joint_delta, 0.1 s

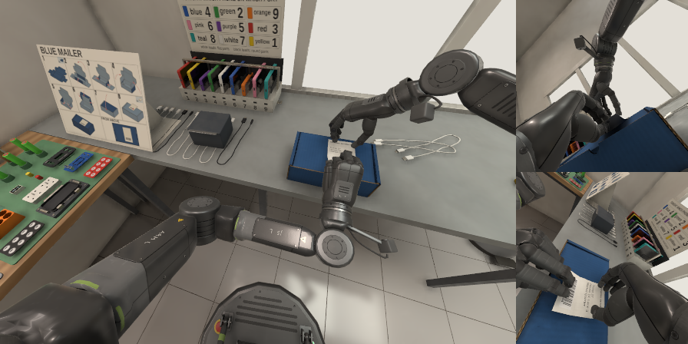R joints 107 48 -87 89 109 -63 -27, 582 -175 102, 0 0 -100, 43 90 0, 36, tips 15 21 124, 21 72 125, 4 72 125, -13 73 122, -27 75 109. L joints 64 -3 -89 101 -51 -89 81, 507 -163 92, 90 -15 -41, -40 7 -91, 0, tips 15 -42 124, 24 -54 125, 6 -53 126, -10 -43 56, -22 -41 51. Torso joints 142. Base. Head 8 40. Camera 191 10 447, 59 11 -80, 14 -99 -3

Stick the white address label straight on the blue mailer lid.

R491502498503495508498500t500500500i500500500m500499500r500500500l500500500 L501500501500501501500500t500496498i499503499m500503498r500500500l500500500 B500500500
